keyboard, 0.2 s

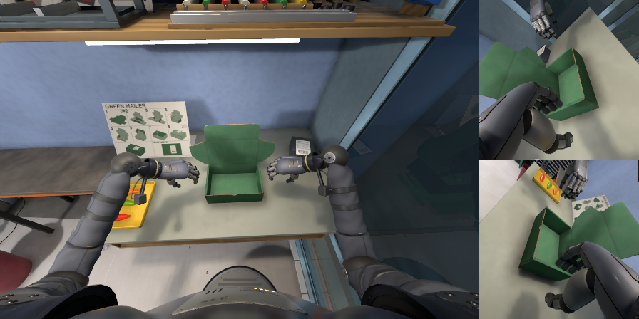R 163 540 351, -5 98 19, -97 -9 21, 50, tips 15 14 124, 21 79 125, 4 80 125, -13 80 122, -27 82 109. L -209 541 332, 2 98 19, -95 8 -31, 49, tips 15 -15 124, 21 -79 125, 4 -79 126, -13 -80 121, -27 -82 109. Base. Head 0 50. Camera 704, 0 77 64, 100 0 0

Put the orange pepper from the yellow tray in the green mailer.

L> a15 f2 w2 k1 q3 l1 x6 thumb 0 -6 -1 index 0 2 0 middle 0 2 0 ring 0 3 0 little 0 2 0
